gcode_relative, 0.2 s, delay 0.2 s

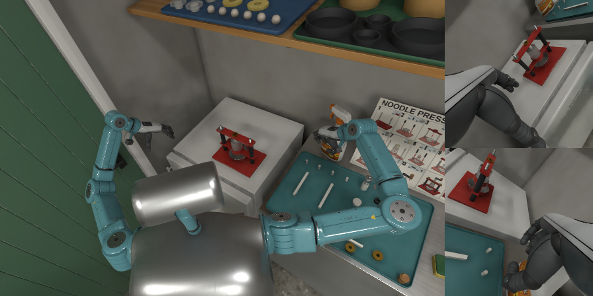R 448 -481 147, 2 4 -100, 91 42 3, 23, tips 16 20 107, 17 73 107, 6 44 74. L 552 198 202, 0 -1 -100, -50 86 0, 96, tips 15 12 123, 21 -106 124, 4 -106 125. Base. Camera -199 -162 986, 65 8 -76, -5 -99 -15

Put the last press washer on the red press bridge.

T1 G91 G1 X-23.1 Y-42.1 Z-1.5 A-0.2 B-0.4 C1.5 S23.5
